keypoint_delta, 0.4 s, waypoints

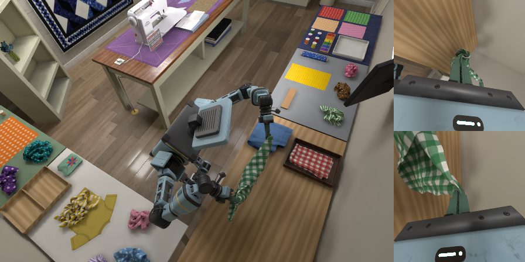R 111 1148 342, 73 65 -21, 62 -76 -18, 2. L 346 1165 751, 7 66 -75, 11 -75 -65, 2. Base. Camera 1576, -6 82 56, 100 8 0

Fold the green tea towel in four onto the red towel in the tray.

R507465512513489506515480507 L499526496500492495496486486 B500500500
